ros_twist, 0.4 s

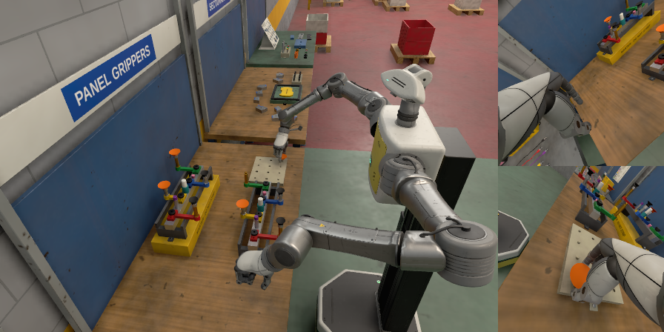R 534 -491 42, 0 0 -100, 29 96 0, 25, tips 14 20 134, 16 77 136, 7 47 80, -11 43 71. L 502 550 333, 0 0 -100, -98 20 0, 26, tips 14 -21 134, 16 -80 136, 7 -47 80, -11 -44 71. Base. Camera 372 1093 1134, 18 -79 -58, -98 -19 -5

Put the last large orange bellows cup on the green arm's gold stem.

right_twist: {linear: {x: 0.000, y: 0.000, z: 0.000}, angular: {x: 0.00, y: 0.00, z: 0.00}}
right_gripper: {position: 0.007}
right_thumb: {thumb_x: -0.001, thumb_y: 0.017, thumb_z: -0.003}
right_index: {index_x: 0.001, index_y: -0.016, index_z: -0.005}
right_middle: {middle_x: 0.000, middle_y: 0.000, middle_z: -0.008}
right_ring: {ring_x: 0.000, ring_y: 0.000, ring_z: -0.006}
left_twist: {linear: {x: 0.000, y: 0.000, z: 0.000}, angular: {x: 0.00, y: 0.00, z: 0.00}}
left_gripper: {position: 0.026}
left_thumb: {thumb_x: 0.000, thumb_y: 0.000, thumb_z: 0.000}
left_index: {index_x: 0.000, index_y: 0.000, index_z: 0.000}
left_middle: {middle_x: 0.000, middle_y: 0.000, middle_z: 0.000}
left_ring: {ring_x: 0.000, ring_y: 0.000, ring_z: 0.000}
cmd_vel: {linear: {x: 0.000, y: 0.000}, angular: {z: 0.000}}
